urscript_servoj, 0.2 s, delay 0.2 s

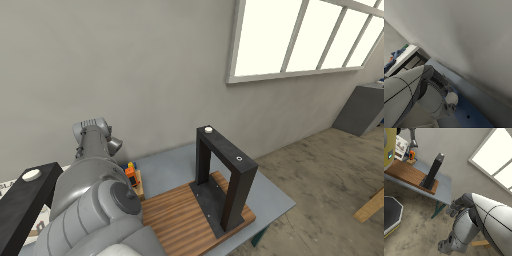R joints 97 132 -92 114 -43 74 124, 336 -455 1164, 0 0 -100, 59 81 0, 68, tips 12 8 134, 24 93 135, 7 93 135, -12 94 131. L joints 30 89 -118 41 -54 43 -82, 147 931 730, -2 1 -100, 78 -63 -2, 24, tips 15 -27 134, 26 -67 135, 7 -67 136, -11 -45 62. Torso joints 692. Base. Head 45 30. Camera 116 65 1416, 61 61 -50, 71 -71 0
servoj([1.6987, 2.3091, -1.6038, 1.9852, -0.7549, 1.2878, 2.1598]) # right
rq_move(87) # right
set_thumb([0.012, 0.008, 0.134]) # right
set_index([0.024, 0.093, 0.135]) # right
set_middle([0.007, 0.093, 0.135]) # right
set_ring([-0.012, 0.094, 0.131]) # right
servoj([0.5279, 1.5493, -2.0558, 0.7104, -0.9341, 0.7525, -1.4313]) # left
rq_move(195) # left
set_thumb([0.015, -0.027, 0.134]) # left
set_index([0.026, -0.067, 0.135]) # left
set_middle([0.007, -0.067, 0.136]) # left
set_ring([-0.011, -0.045, 0.062]) # left
set_torso([0.692])
set_base([0.000, 0.000, 0.0000])
set_head([0.7841, 0.5231])

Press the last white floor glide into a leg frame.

set_thumb([0.012, 0.009, 0.134]) # right
set_index([0.024, 0.092, 0.135]) # right
servoj([0.5573, 1.5859, -2.0563, 0.7467, -0.9647, 0.7639, -1.4256]) # left
rq_move(231) # left
set_thumb([0.016, -0.050, 0.127]) # left
set_index([0.024, -0.057, 0.132]) # left
set_middle([0.006, -0.055, 0.130]) # left
set_ring([-0.011, -0.046, 0.060]) # left
set_base([0.000, 0.000, -0.0003])
